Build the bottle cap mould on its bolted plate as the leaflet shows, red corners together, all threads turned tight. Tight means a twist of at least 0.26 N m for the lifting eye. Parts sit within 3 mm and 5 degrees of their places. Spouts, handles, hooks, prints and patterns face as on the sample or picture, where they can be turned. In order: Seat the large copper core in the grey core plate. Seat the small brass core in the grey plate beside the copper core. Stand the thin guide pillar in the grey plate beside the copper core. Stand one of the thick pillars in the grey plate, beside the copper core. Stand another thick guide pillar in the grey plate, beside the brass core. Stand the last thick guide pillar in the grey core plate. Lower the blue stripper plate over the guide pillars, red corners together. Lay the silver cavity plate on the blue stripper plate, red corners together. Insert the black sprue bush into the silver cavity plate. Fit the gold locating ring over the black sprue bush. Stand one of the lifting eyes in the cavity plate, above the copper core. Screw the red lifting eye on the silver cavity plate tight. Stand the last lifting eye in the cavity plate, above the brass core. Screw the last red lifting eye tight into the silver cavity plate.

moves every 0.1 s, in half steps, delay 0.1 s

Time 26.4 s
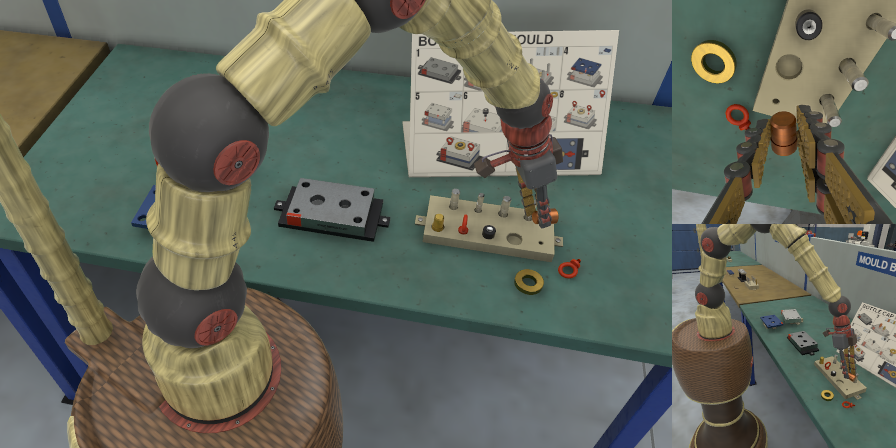C548 R591706445529596504483501599026e507569398

R452426513497508550500
R425444516499518538500
R403468520501524524500
R387488522502528513500
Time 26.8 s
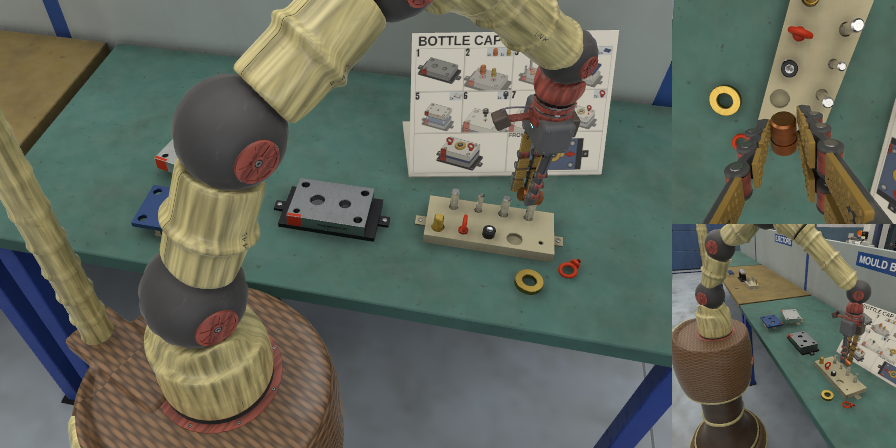C548 R581694447499600501492499600026e510566397

R382496523504530509500
R385496523503532508500
R387496522502532509500
R387496522502530509500
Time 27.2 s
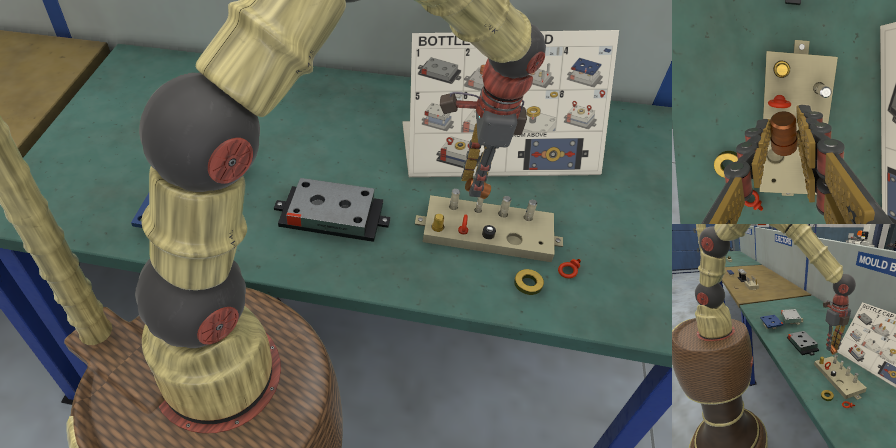C548 R558694452495600504513497599026e500560397

R387496522503530510500
R387496522501530512500
R387496522500530510500
R388496523503528518500
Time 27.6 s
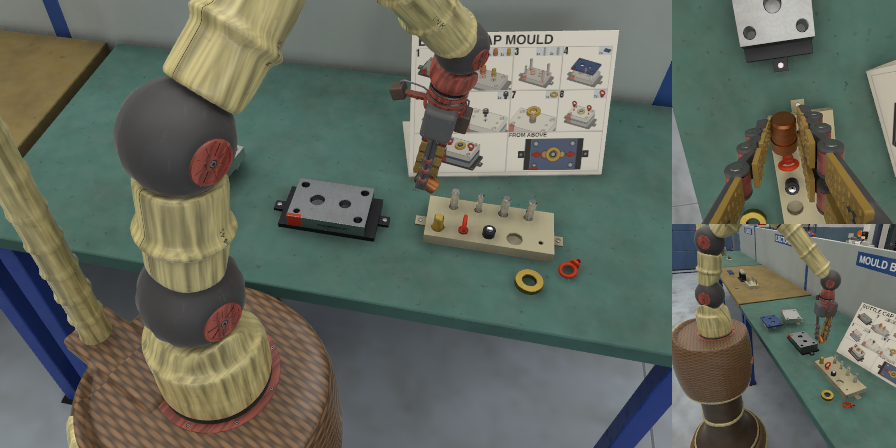C548 R535694458490599506534498594026e489556396

R387496522510524527500
R395496520518520541500
R410496517524512552500
R428494516530506557500
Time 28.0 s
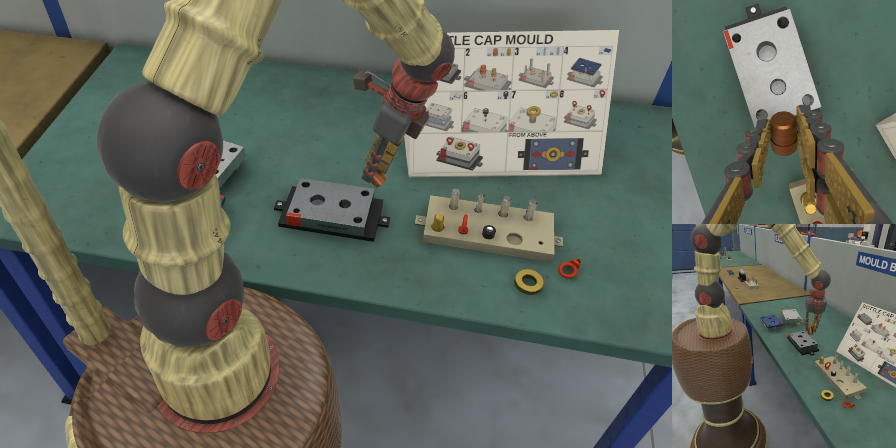C548 R513694462471594516549500587026e484554395

R438494514533502561500
R442496513534500559500
R444502512534500559500
R446518511533502555500
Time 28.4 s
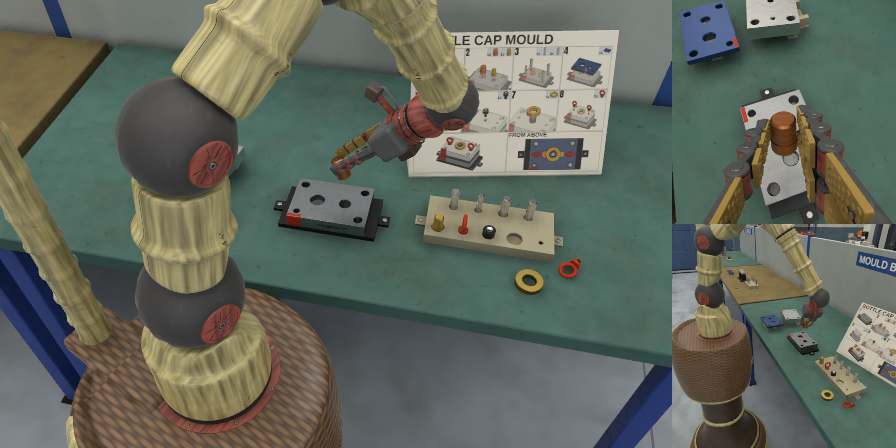C548 R500694466437570535550501587026e494561397

R453538507529502549500
R466554505522500536500
R481562502513500520500
R492560499
